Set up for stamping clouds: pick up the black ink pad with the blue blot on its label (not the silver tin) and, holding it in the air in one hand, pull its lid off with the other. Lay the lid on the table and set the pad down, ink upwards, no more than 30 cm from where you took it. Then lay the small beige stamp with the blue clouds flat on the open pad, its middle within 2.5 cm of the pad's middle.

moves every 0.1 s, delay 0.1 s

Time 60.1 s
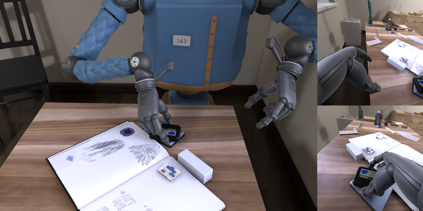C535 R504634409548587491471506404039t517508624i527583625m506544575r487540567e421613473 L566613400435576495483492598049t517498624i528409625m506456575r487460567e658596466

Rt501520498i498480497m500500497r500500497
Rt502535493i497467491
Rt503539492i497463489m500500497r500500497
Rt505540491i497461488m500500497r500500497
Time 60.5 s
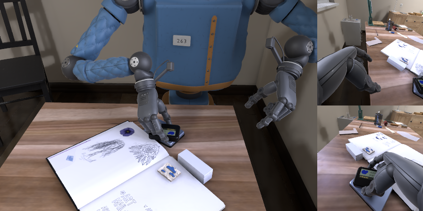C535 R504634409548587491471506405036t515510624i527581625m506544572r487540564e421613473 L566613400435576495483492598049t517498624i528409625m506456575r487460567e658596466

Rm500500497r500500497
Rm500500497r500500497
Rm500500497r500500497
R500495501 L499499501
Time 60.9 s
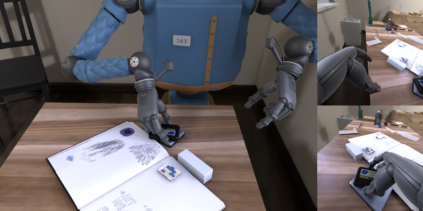C535 R504634409548587491471506405036t514510624i527581625m506544569r487540561e421613473 L566613400435576495483492598049t517498624i528409625m506456575r487460567e658596466

R500486501m500500497r500501498 L498500501
R503477500 L497502501
R508471498500499500500t509540491m500500497r500501498 L496504501
R518474496500497500500 L494505500
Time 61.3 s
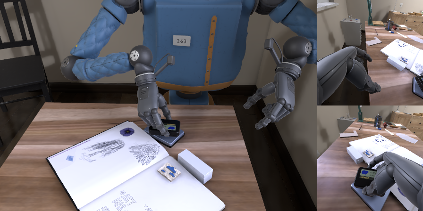C535 R504629408547588491471506405036t513510624i527581625m506544565r487541558e422612471 L566613400435576496483492598049t517498624i528409625m506456575r487460567e657597466

R529483493500495500500 L492507500
R536492490500494500500t509540490m500501499r500502499 L490509500
R538496489500493500500e533504478 L487511500
R538497490499493500500 L485512500
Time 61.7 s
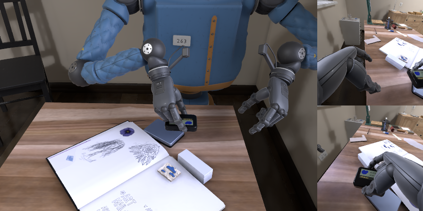C535 R518622404548588495478506403036t515510624i527581625m506545563r486542556e432611459 L561618399435576496483491598049t517498624i528409625m506456575r487460567e654600465

R538497490499494499500 L484511500
R535498491500495499500 L485508500500500499500
R528498493500495500500 L488505501
R522498495499496500500 L490502501
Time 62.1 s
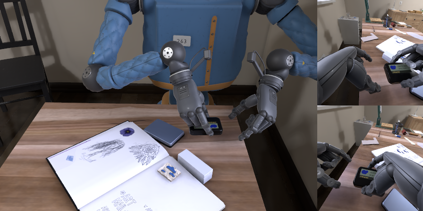C535 R532621400549587499486506401036t515510624i527581625m506545563r486543556e445611451 L556622399436577496483491598049t517498624i528409625m506456575r487460567e648606463

R517498496499497499500 L492501501
R510498498 L495500500
hold
R500498501500500500500 L499498501
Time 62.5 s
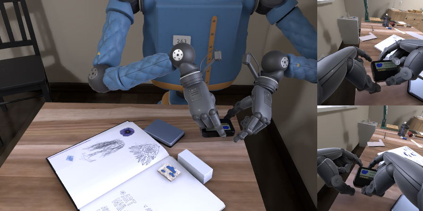C535 R540621398549587501491506401036t515510624i527581625m506545563r486543556e451610448 L552624399436577496483491598049t517498624i528409625m506456575r487460567e645608461

hold
hold
L496499501499500500500
L492500501498499499500t500498500i500502500
L491500501t500493500i499507500
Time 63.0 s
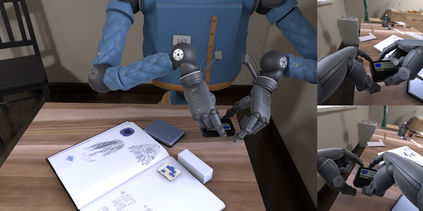C535 R540621398549587501491506401036t515510624i527581625m506545563r486543556e451610448 L551624399436577495483492598049t517498624i528409625m506456575r487460567e645608461

L493499501499500499500t500489500i499511500
L497499501t500490500i499511500
Lt500503500i499506500
Lt501488500i499512499m500500499r500500498
Lt502472496i498526495m500500497r500500497
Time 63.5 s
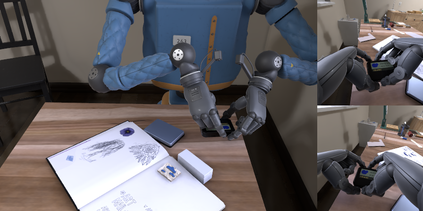C535 R540621398549587501491506401037t515510624i527581625m506545563r486543556e451610448 L549624399437578494482494598040t517493624i527417625m506456575r487460567e642610460

L499499501t503459491i497536489r500500497
Lm500500497r500500497
Lt505460490i497539488m500500497r500500497
Lm500500497r500500497
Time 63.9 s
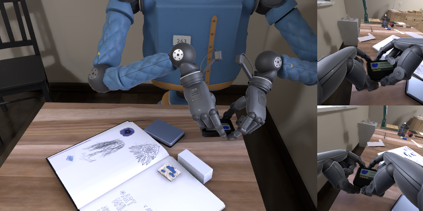C535 R540621398549587501491506401037t516510624i527581625m506545563r486543556e451610448 L549624398437578494482494598036t515490624i527418625m506456571r487460563e642610460

Lm500500497r500500497
Rt508540490
Lm500500497r500499497
R499496501
R499493501 Lt507460490m500500497r500499498
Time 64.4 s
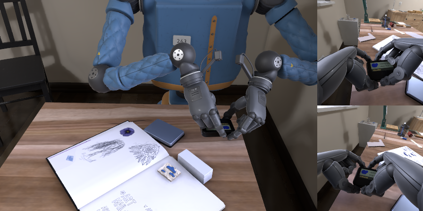C535 R540621398549587501491506401037t516510624i527581625m506545563r486543556e451610448 L549624398437578494482493598036t515490624i527418625m506456567r487459558e642610460

R500491500
R500490500e504499498
Lm500499499r500499499
R500498502
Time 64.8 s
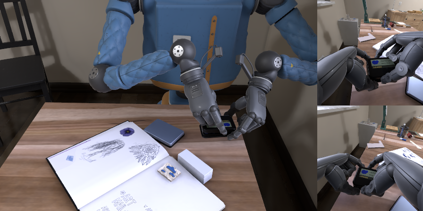C535 R540618398549587501491506401037t517510624i527581625m506545563r486543556e452609447 L549624398437578494482494598036t514490624i527418625m506456564r487458557e642610460

hold
hold
R499492501
R498485502
R495483508500499500500
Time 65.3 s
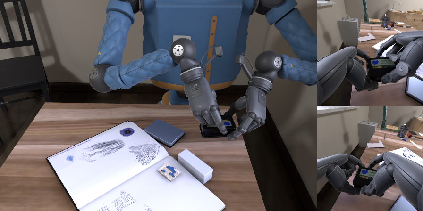C535 R540617398549587501491506401037t517510624i527581625m506545563r486543556e452609447 L549624398437578494482494598037t514490624i527418625m506455564r486457556e642610460

R491485515500497500500 Lt509460490
R486491526500495500500 L500499499500502500500
R485499536500493500500 L501501497500504500500
R494509539500492500500e486512516 L501502495500506500500
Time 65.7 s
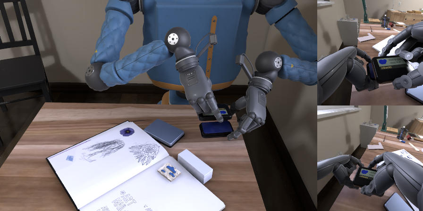C535 R538612403549587502494506400037t517510624i527581625m506545563r486543556e448608447 L549624398437578494483494598037t515490624i527418625m506455564r486457556e642610460

R505517536500492500500e495515516 L502503494501507500500
R512526529500494500500e499516516 L502504493501508500500
R513533520500496500500e501516516 L502503492501509501500
R510533512500497500500e500514516 L503503492501509501500
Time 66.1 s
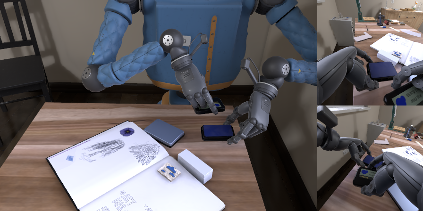C535 R537619420548587508506505400037t517510624i527581625m506545563r486543556e444614454 L550626395437578502494493600037t516490624i527418625m506455564r486457556e644607459

R506530505 L503504492500509500500
R504524502 L501503494500507500500
R502518501 L501502496500506501500
R501513501 L501500496500504501500
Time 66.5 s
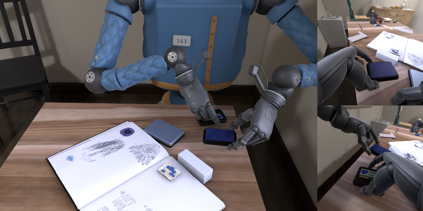C535 R541633423548587509509506401037t517510624i527581625m506545563r486543556e444619460 L551628392437577511507492599037t516490624i527418625m506455564r486457556e645604457

R501509501 L501500497500503500500
R501506500
R501504501
R500502501
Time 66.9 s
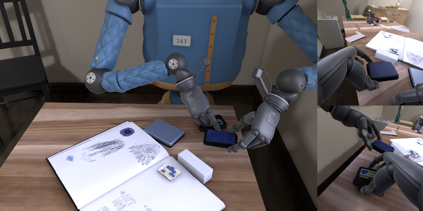C535 R542638423548587509509505401037t517510624i527581625m506545563r486543556e444620462 L551629391437577514513492599037t516490624i527418625m506455564r486457556e646603456

hold
hold
Rt505540490
Rt504534493i497465490
Rt504531495i498472495m500500501
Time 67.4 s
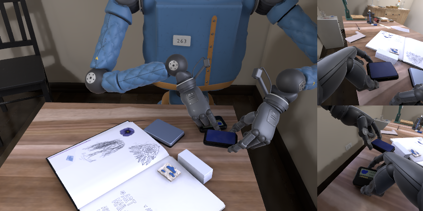C535 R542639423548587509509506401037t517510624i527581625m506545563r486543556e444620462 L551629391437577514512492599037t516490624i527418625m506455564r486457556e646603457

Rt502514500i499490501m500499504r500499502
Rt501497502i500507502m500500506r500499505
Rt500481499i502521498m500499509r500500506
Ri502520497m500499508r500498508
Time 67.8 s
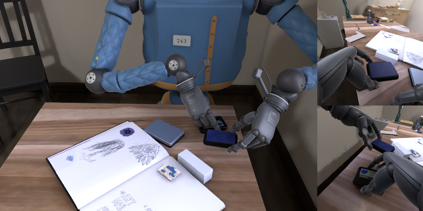C535 R542639423548587509509505401041t517508625i527586627m506545568r487542560e444620462 L551629391437577514512492599037t516490624i527418625m506455564r486457556e646603457

Rt499483497m500500505
Rt500492498m500500502
Ri500502500
hold
hold
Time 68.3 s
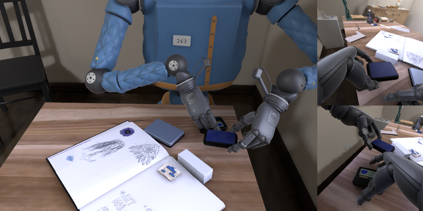C535 R542639423548587509509506401070t517488622i529605624m506544575r487540566e444620462 L551629391437577514512492599037t516490624i527418625m506455564r486457556e646603457

R497493501 L501505505
R493488500 L502511510e504501506
R489483498 L502514510
R486479497500499501500 L501513507500501500500
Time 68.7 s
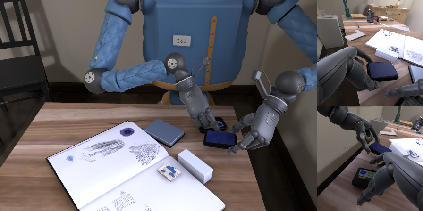C535 R540637423548587509509506401070t517487622i529605624m506544575r487540566e443619462 L552632393437577514512491599037t516490624i527418625m506455564r486457556e647603458

R481477496499498503500 L500512504
R477477495498496504500t500502501i499493501 L500509502
R474479494497494505500t500508501i499488501e480482494 L499506501
R472481492497493507500t500512501i499486499e480481495 L499504501t506469495i497530493
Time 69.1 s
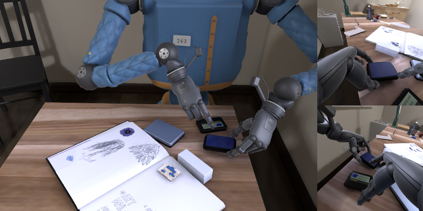C535 R532627421544589509512504401069t517488622i529603624m506544575r487540566e437613458 L552638394438577515513491599037t516490624i527418625m506455564r486457556e647605460

R474485486496492508500t500513501i499488494 Lt502489499i499511499
R478488480496491508500i499492493 L500499501t500501500i500499500
R481492474497492508500i500495493 Li500499500
R484495471497493507500t500502496i500498495 Lt500501500i500499500
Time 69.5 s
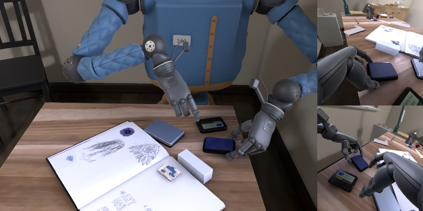C535 R522622415534594509522501402047t517501626i527586621m506544575r487540566e428604455 L552639394438577515513491599038t516491624i527418625m506455564r486457556e647605461

R487496470496493506500t500505493 Lt500501500i500498500
R489497469496493507500t500504493i500500499 Lt500506500i500495500m500501502r500501502
R490499468496494507500t500504493 Lt500510500i501489500m500501505r500501505
R490499468497494506500t500502500i500497500 L501498501t501507500i501492500m500502507r500501505
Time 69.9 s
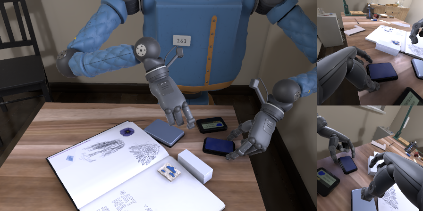C535 R514620402523597507533499406039t517507620i527583615m506544575r487540566e427597451 L552639394438577515513491599042t516494624i527415625m506455564r486457556e647605461

R490498469497493506500t500508502i499491499m500500498r500500498 L503493500i500497500m500501507r500501506
R490498469496493506500t500501498i500501500m500500501r500500501 L505487499t501499500m500500505r500501505
R490499469496494506500t500499496i500503500m500500501r500500501 L510482499t500499500m500499503r500501504
R490501469496494507500e511495490 L516478497m500499502
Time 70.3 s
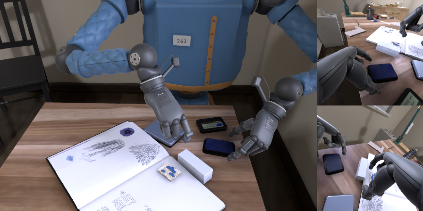C535 R510620387512599504543499410031t517513618i527577614m506544574r487540565e429592447 L553637394438577515513492599053t517502624i528406625m506457572r487459563e648604460

R491506471496494506500 L525475494r500500501
R493511476497495505500 L534473492m500500501
R495515487 L539472491
R498516496499499501500 L539474491
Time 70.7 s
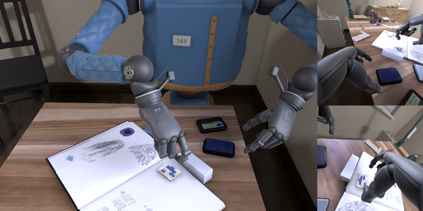C535 R505623372501600500552499415036t517510614i527582615m506544575r487540567e433590443 L564626391438577515513492599053t517501624i528407625m506456575r487460566e655596462

R499515501 L534477493
R500510501 L527481494
R499504501 L520486496
L515489497
